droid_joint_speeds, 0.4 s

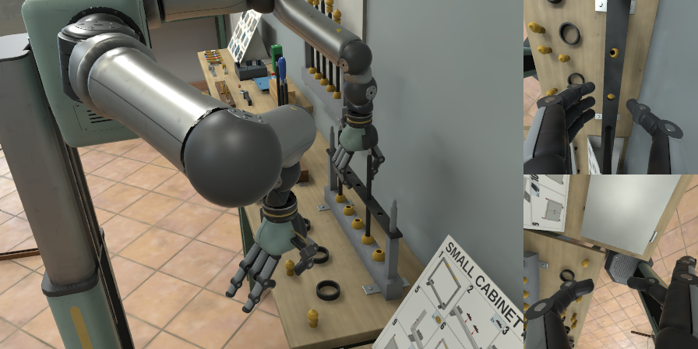R joints 81 69 -107 136 -73 -21 -48, 316 -297 999, 0 0 -100, -93 -37 0, 44, tips 0 -32 129, 23 96 135, 0 30 131, -23 102 129. L joints 93 5 -123 69 -61 13 -24, 591 49 984, 0 2 -100, 100 -1 0, 46, tips 0 33 145, 23 -31 147, 0 -31 147, -23 -31 147. Torso joints 910. Base. Camera 178 -1009 1618, 14 87 -48, 98 -20 -8

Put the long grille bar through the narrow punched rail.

[0.00, 0.00, 0.00, 0.00, 0.00, 0.00, 0.00, 0.65, 0.000, 0.000, 0.000, 0.000, 0.000, 0.000, 0.000, 0.000, 0.000, 0.000, 0.000, 0.000, 0.02, 0.01, 0.01, 0.01, -0.01, 0.00, 0.00, 0.63, 0.000, 0.004, 0.001, 0.000, -0.006, 0.001, 0.000, -0.003, 0.001, 0.000, -0.006, 0.001, 0.000, 0.000, 0.000, 0.000]
